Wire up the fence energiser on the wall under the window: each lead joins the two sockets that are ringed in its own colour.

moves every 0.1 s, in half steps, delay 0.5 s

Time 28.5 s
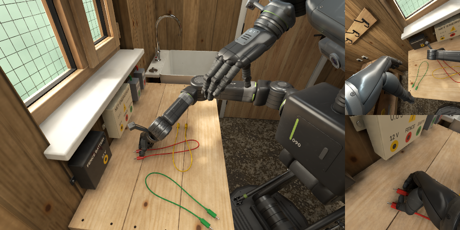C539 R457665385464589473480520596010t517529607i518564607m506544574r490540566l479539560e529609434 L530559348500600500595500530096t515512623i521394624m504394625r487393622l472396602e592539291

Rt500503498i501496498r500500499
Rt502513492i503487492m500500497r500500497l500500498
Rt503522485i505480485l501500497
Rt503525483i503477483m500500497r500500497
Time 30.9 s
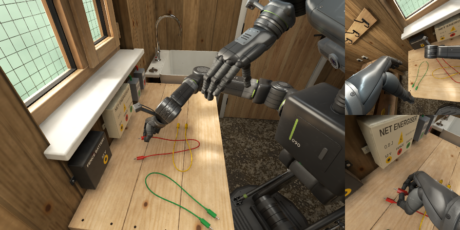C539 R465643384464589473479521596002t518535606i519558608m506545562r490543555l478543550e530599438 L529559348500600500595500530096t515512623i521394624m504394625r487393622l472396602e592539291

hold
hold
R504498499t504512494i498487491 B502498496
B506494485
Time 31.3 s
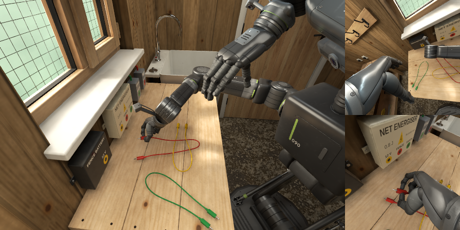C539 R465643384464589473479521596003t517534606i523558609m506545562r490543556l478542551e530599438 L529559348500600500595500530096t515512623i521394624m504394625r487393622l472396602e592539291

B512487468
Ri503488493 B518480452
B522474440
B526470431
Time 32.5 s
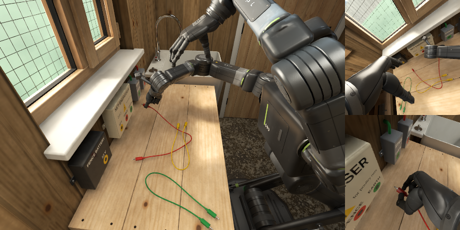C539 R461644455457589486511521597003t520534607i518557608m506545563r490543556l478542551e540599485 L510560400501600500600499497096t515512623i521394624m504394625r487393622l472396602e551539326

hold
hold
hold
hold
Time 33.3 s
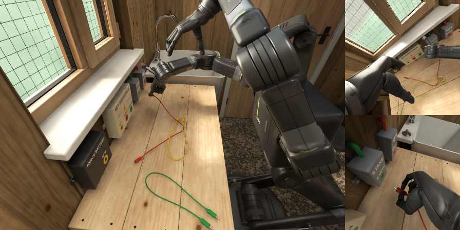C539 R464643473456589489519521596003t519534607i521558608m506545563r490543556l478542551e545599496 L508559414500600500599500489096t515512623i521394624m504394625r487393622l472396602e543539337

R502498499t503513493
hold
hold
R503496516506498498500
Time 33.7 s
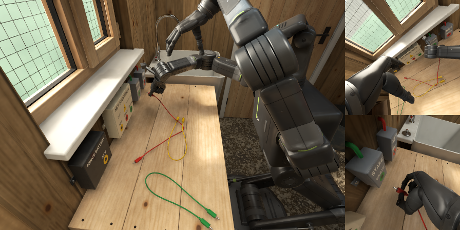C539 R464643473456589489520521596003t519534607i521558608m506545563r490543556l478542551e545599496 L508559414500600500599500489096t515512623i521394624m504394625r487393622l472396602e543539337

R506496538511498496500
R506494565520496496500
R508494584525496494500
R505496599532494494500e523492520
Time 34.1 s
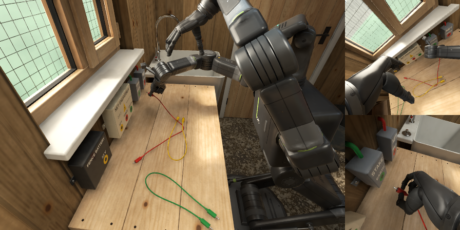C539 R464643473456589489519521596003t520534607i521558608m506545563r490543556l478542551e545599496 L508560414500600500599500489096t515512623i521394624m504394625r487393622l472396602e543539337

R502500613536492493500e523492520
R499502614536492493500
R495506609534494493500t503514492i500486490
R487510590528496495500t503517491i501484488
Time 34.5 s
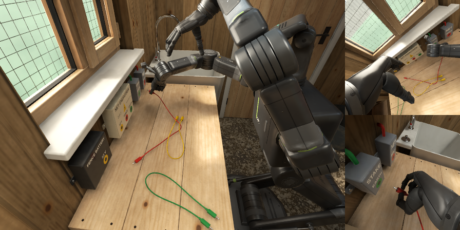C539 R465643484459591498518510598003t520534607i521558608m506545563r490543556l478542551e548599499 L508560414500600500599500489096t515512623i521394624m504394625r487393622l472396602e543539337

R480514574524496496500t503520489i502482487
R475516548516496497500t502522487i504481486
R478514528510498499500t502524484i505479484
R485508511t502526482i506477482
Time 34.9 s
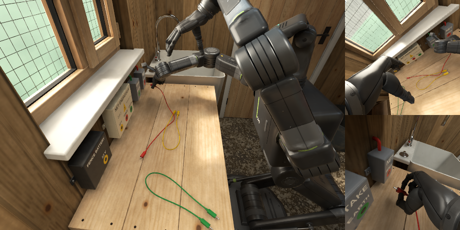C539 R465644506463592516513488598003t520534607i521558608m506545563r490543556l478542551e552598502 L508560414500600500599500489096t515512623i521394624m504394625r487393622l472396602e542539337

Rt501523486i505480485m500500499
Rt501518489i504483488m500500498r500501498l500501499
Rt500514492i503487491
Rt500512494i502488493
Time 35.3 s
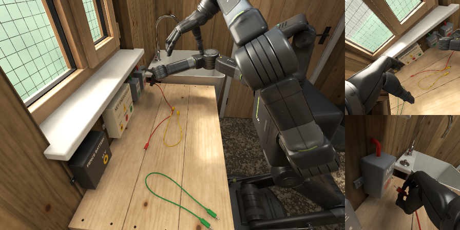C539 R461647518465590526510476597002t522534607i518557608m506545563r490543556l478542551e551601501 L508560414500600500599500489096t515512623i521394624m504394625r487393622l472396602e543539337

Rm500500501r500499500
hold
hold
hold
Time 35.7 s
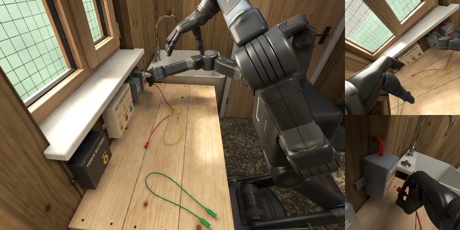C539 R460648518465590527511476596002t522535607i518558608m506545561r490544555l478542550e550601501 L508560414500600500599500489096t515512623i521394624m504394625r487393622l472396602e543539337

hold
R501494496498484494500
R501492496499472490500e520488517
R501490496499476492500
R501494497501488496500
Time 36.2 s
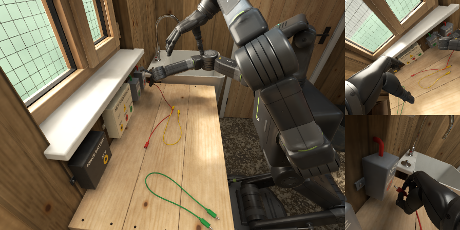C539 R460648518465590527511476596002t521534607i518558608m506545562r490543555l478543550e550601501 L508560414500600500599500489096t515512623i521394624m504394625r487393622l472396602e543539337

R501496496t499512493i503488492r500500501l500499501
hold
hold
hold
hold
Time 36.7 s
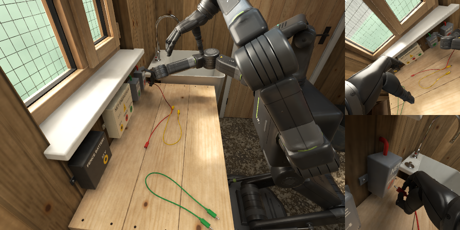C539 R460647518466592522497476597002t521534607i518558608m506545562r490543555l478543550e553599503 L508560414500600500599500489096t515512623i521394624m504394625r487393622l472396602e543539337

hold
R494496500
R486498502
R484498503
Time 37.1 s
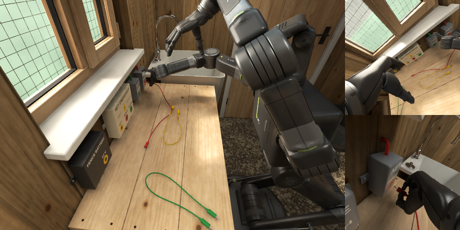C539 R459647517466592521496476597002t521534607i518558608m506545562r490543556l478542551e553599503 L508560414500600500599500489096t515512623i521394624m504394625r487393622l472396602e543539337

R486496502
R489494499
R491496499
R494496500
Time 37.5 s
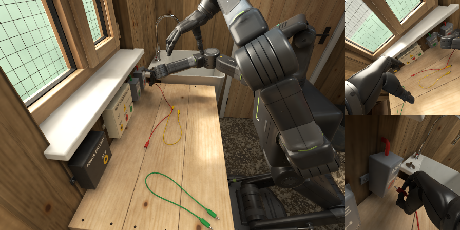C539 R458647518466592521496476597002t521534607i518558608m506545562r490543556l478542551e552599502 L508560414500600500599500489096t515512623i521394624m504394625r487393622l472396602e543539337

R494496500t499515492i503485490m500500501l501500500
Rt501518490i504483488
Rt501520488i504481486
Rt503523486i505479484
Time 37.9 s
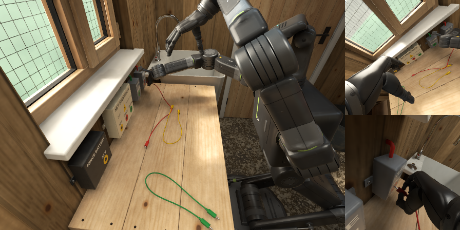C539 R456647518467592521496476597003t520534607i518558608m506545562r490543556l478542551e550600501 L508560414500600500599500489096t515512623i521394624m504394625r487393622l472396602e543539337

Rt503525483i505477481
Rt504526482i506476480
hold
R497496497
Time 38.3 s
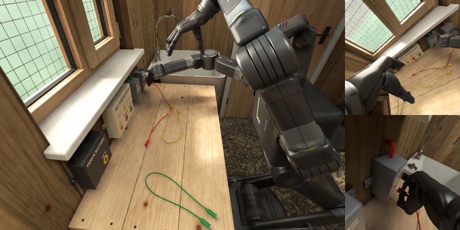C539 R455647519466592521496476597002t518534607i519558608m506545563r490543556l478542551e550600500 L508560414500600500599500489096t515512623i521394624m504394625r487393622l472396602e542539337

R494496496
R492496496
hold
hold
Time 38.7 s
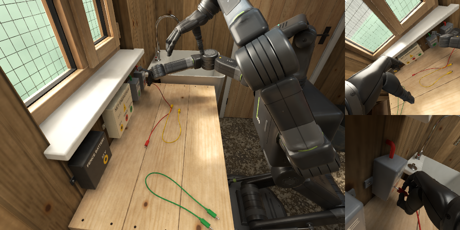C539 R455647519466592521496476597002t518534607i518558608m506545563r490543556l478542551e550600500 L508560414500600500599500489096t515512623i521394624m504394625r487393622l472396602e542539337

hold
R497494497t503522485i505479483
R501494496t503520488i505481486 L501498497
R507494496t502518489i504482487
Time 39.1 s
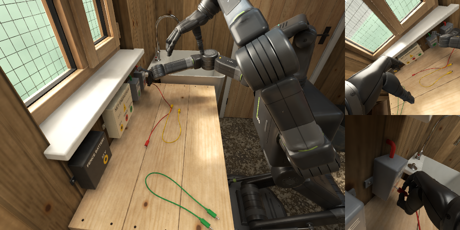C539 R455648519466592522497476597002t518534607i518558608m506545563r490543556l478542551e549600500 L508560414500600500599500489096t515512623i521394624m504394625r487393622l472396602e542539337

R513494494t502516491i504483488
Ri503484489
Rt501513493i503486491
R506496498t500508496i502490494m500500499r500501499
Rt500505497i501493495
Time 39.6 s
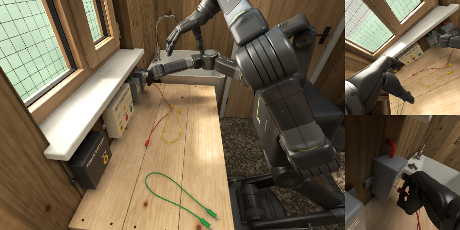C539 R455647518466592521496476597002t518534607i518558608m506545563r490543556l478542551e550600500 L508560414500600500599500489096t515512623i521394624m504394625r487393622l472396602e542539337

hold
Rt500506498
hold
Rt500510495i501490493m500499501r500499501l500500501
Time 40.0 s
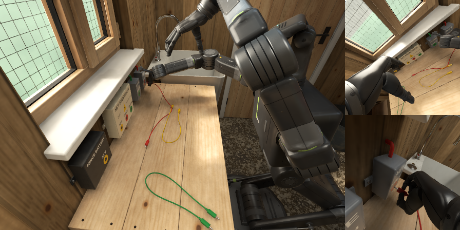C539 R456647518466592521496476597002t519534607i519558608m506545563r490543556l478542551e551600501 L508560414500600500599500489096t515512623i521394624m504394625r487393622l472396602e543539337

R506496498t501513494i502488493
Ri502487492m500500501
hold
Rr500501499
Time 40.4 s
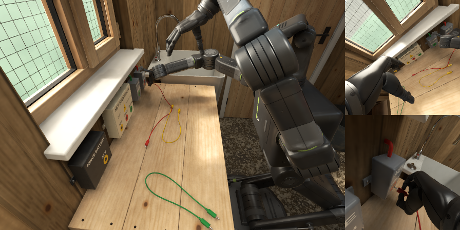C539 R457647518466592521496476597003t519533607i519558608m506545562r490544555l478542550e551600501 L508560414500600500599500489096t515512623i521394624m504394625r487393622l472396602e543539337

Rt501513493
hold
hold
Rt503513493
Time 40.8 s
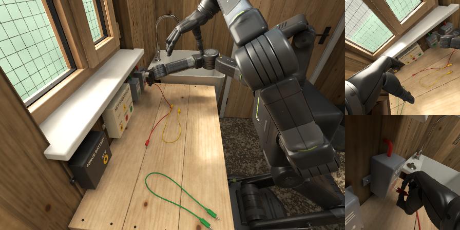C539 R457647518466592521496476597002t518534607i524557608m506545563r490543556l478542551e551600502 L508560414500600500599500489096t515512623i521394624m504394625r487393622l472396602e543539337

hold
hold
hold
hold
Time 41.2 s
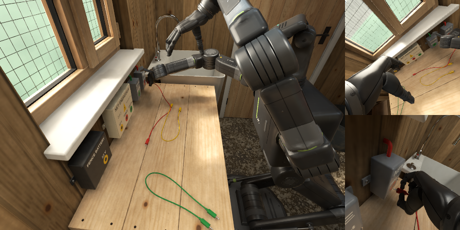C539 R457647518466592521496476597002t517534607i524557608m506545563r490544556l478542551e551600502 L508560414500600500599500489096t515512623i521394624m504394625r487393622l472396602e543539337

Rt504513493i498487491
R501498497500506500500
R502498499500518500500
R502498499499526498500i502488493
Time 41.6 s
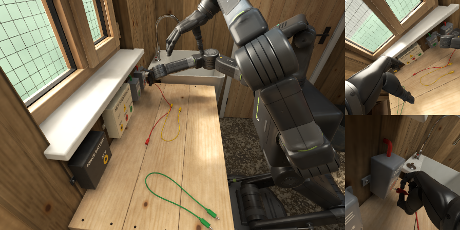C539 R457647518466592521496476597002t518534607i524557608m506545563r490544556l478542551e551600502 L508560414500600500599500489096t515512623i521394624m504394625r487393622l472396602e543539337

R502498499499530498500
R499498498499524498500
R496498499
R492496501500506500500
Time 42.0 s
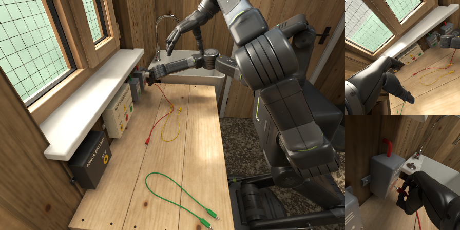C539 R458647518467592522499476597003t520534607i518557608m506545563r490544556l478542551e550600501 L508560414500600500599500489096t515512623i521394624m504394625r487393622l472396602e543539337

R492496501
R493496498
R495496497
R495496497t500515493i502486491
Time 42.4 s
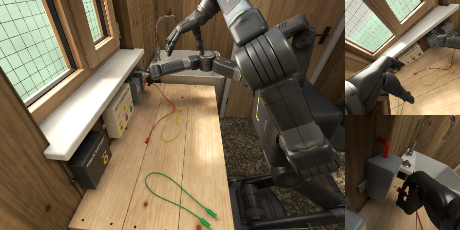C539 R457648519472592527515477596003t521534607i519558608m506545563r490544556l478542551e545601495 L508560414500600500599500489096t515512623i521394624m504394625r487393622l472396602e543539337

Rt501517491i503484489
Rt501520489i503481487
Rt502522486i504479485
Rt502525484i505478483
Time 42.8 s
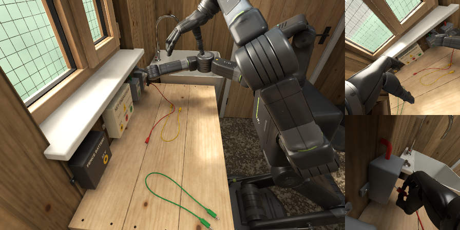C539 R456648519473592527516477596003t521534607i519558608m506545563r490544556l478542551e543601494 L508560414500600500599500489096t515512623i521394624m504394625r487393622l472396602e543539337

Rt503527481i506476480
Ri506476481
Rt502524484i506478483m500500499
R502496499t501521487i505480486e497492499
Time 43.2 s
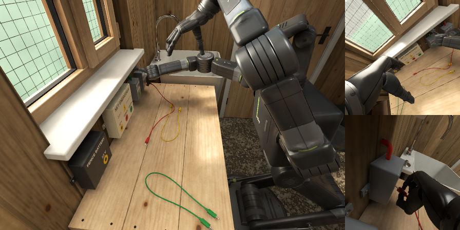C539 R456648519472592527516477596002t520534607i519558608m506545563r490544556l478542551e543601494 L508560414500600500599500489096t515512623i521394624m504394625r487393622l472396602e543539337

R506496498t501519489i504482488
R510496499t501517490i504483489
R511498496t500516491i503484489
R510496497t500514493i503486491l500500499
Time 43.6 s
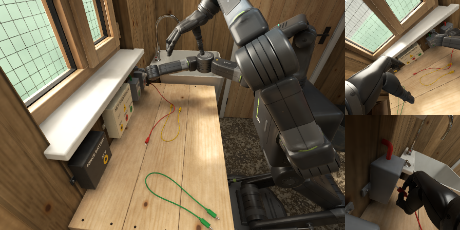C539 R456648519472592527516477596002t520534607i518558608m506545563r490544556l478542551e543601493 L508560414500600500599500489096t515512623i521394624m504394625r487393622l472396602e543539337

Rt499509496i502490494
Rt500506497i501492495
hold
Rt500506497i501493496
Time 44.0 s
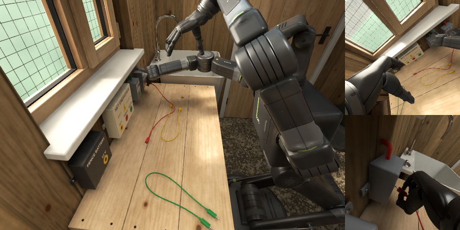C539 R456648519472592527516477596002t520534607i518558608m506545562r490544556l478542551e544600495 L508560414500600500599500489096t515512623i521394624m504394625r487393622l472396602e543539337

hold
Rt499508496l501500501
R505498496t500512494i502489493m500500501r500499501
R508498498t500513493i503488492
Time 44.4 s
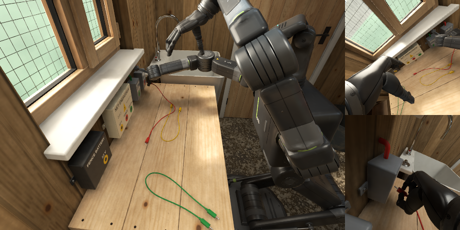C539 R457648519472592527516477596003t520534607i519558608m506545562r490544556l478542550e544600495 L508560414500600500599500489096t515512623i521394624m504394625r487393622l472396602e543539337

Rt501514493i503487492r499500500
R504496499
Rt500514493
hold
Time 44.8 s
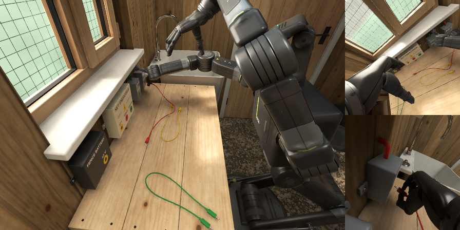C539 R457648519472592527516477596003t519533607i518558608m506545562r490544556l478542551e544600495 L508560414500600500599500489096t515512623i521394624m504394625r487393622l472396602e543539337

hold
hold
R501494496501492497500
R500492494501484496500
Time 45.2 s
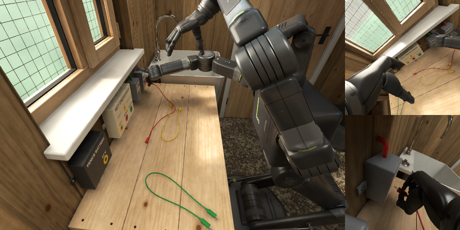C539 R458648519472592527516477596002t519534607i518558608m506545563r490543556l478542551e545600496 L508560414500600500599500489096t515512623i521394624m504394625r487393622l472396602e543539337

R499490492500478494500
R499492490500478494500
R496492493499486496500
R491496497
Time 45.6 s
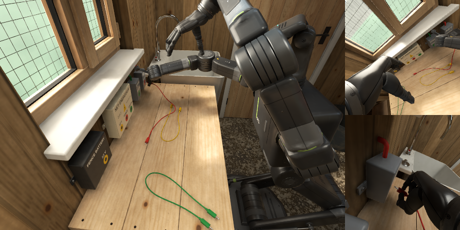C539 R458648519473592527515476596002t519534607i518558608m506545563r489543556l478542551e545600496 L508560414500600500599500489096t515512623i521394624m504394625r487393622l472396602e543539337

R489496499500498500500
R491498499
R496496499
R495494497t501516491i504484489
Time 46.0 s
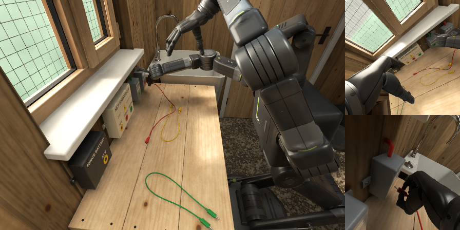C539 R457647517473593523502476597002t519534607i518558608m506545563r489543556l478542551e547599498 L508560414500600500599500489096t515512623i521394624m504394625r487393622l472396602e543539337

R495496497t502519489i504482487
Rt503521487i505480485
Rt503524485i505478482
Rt504526483i506476480
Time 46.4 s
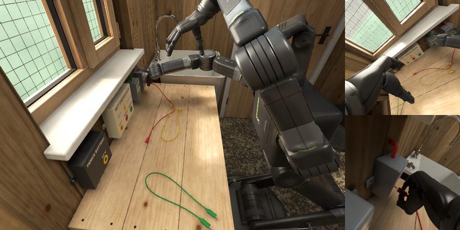C539 R456647518473594523501476597002t518534607i518558608m506545563r489543556l478542551e546600497 L508560414500600500599500489096t515512623i521394624m504394625r487393622l472396602e543539337

Rt504527482i506475479
hold
R492496496
hold
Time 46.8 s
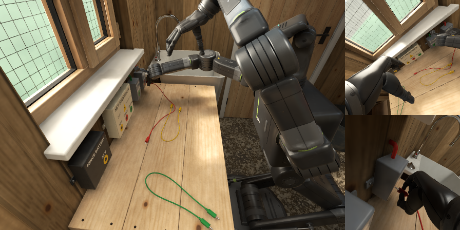C539 R455647518473593523501476597002t517534606i518558608m506545563r489543556l478542551e546600497 L508560414500600500599500489096t515512623i521394624m504394625r487393622l472396602e542539337

hold
hold
hold
hold
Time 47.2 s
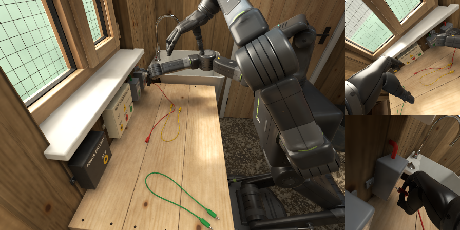C539 R455647518473593523501476597002t517535606i518558608m506545563r489543556l478542551e546600497 L508560414500600500599500489096t515512623i521394624m504394625r487393622l472396602e542539337

R496494495t505524485i506475480m500500499
R500494494t505521488i505478483
R506496494t504518490i504480485
R512496492t504517491i504481486
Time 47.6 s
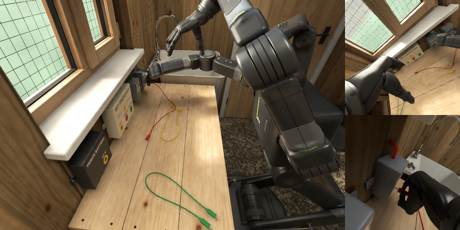C539 R455647518473593523501476597001t516535606i518558608m506545563r489543556l478542551e545600496 L508560414500600500599500489096t515512623i521394624m504394625r487393622l472396602e542539337

Rt503516491i504482487
Rt502512494i503486490r500500499l500500499
Rt501507497i502490493m500500499l500501499
R504496499t501506498i502491494
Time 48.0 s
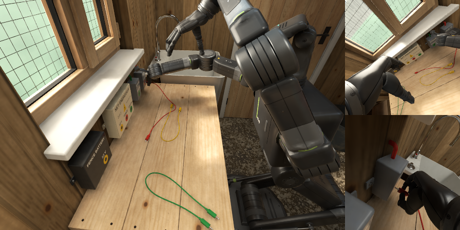C539 R455647518473593523501476597001t517535606i519558608m506545562r489543556l478542551e546600497 L508560414500600500599500489096t515512623i521394624m504394625r487393622l472396602e542539337

Rm500501500
Ri501492495m500500501
hold
R504496499t500511495i502489493m500499501r500500501l501499501
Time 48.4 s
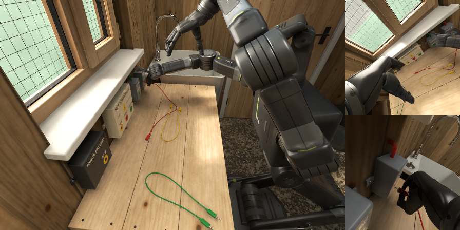C539 R456647517473593523501476597002t518534607i518558608m506545562r490543556l478542550e547600498 L508560414500600500599500489096t515512623i521394624m504394625r487393622l472396602e543539337

R506496498t501513493i503487491
R508496498t501514493
hold
Rr500500499
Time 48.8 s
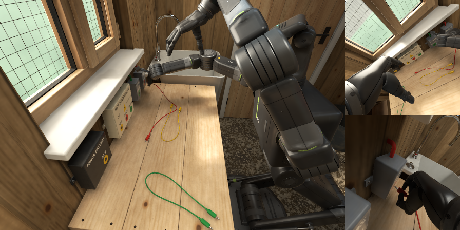C539 R457647517473593523501476597003t519533607i518557608m506545562r490543555l478543550e547600498 L508560414500600500599500489096t515512623i521394624m504394625r487393622l472396602e543539337

hold
hold
R501500502498502494500
R500504506496502489500
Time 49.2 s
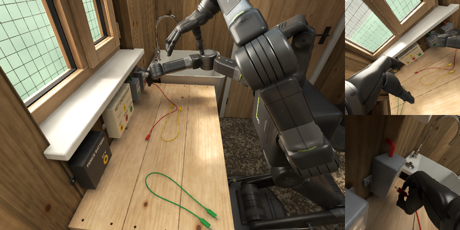C539 R457647517473593523501476597002t519534607i518557608m506545563r490543556l478542551e548600499 L508560414500600500599500489096t515512623i521394624m504394625r487393622l472396602e543539337

R501506510495502485500
R501506510496502487500
R502502508497502490500
hold
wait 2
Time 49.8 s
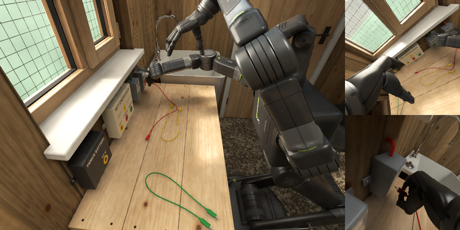C539 R457648518477595522501478598002t519534607i518557608m506545563r490543556l478541551e546600497 L508560414500600500599500489096t515512623i521394624m504394625r487393622l472396602e543539337

R497496499
R491496499
R489496499
R491496499
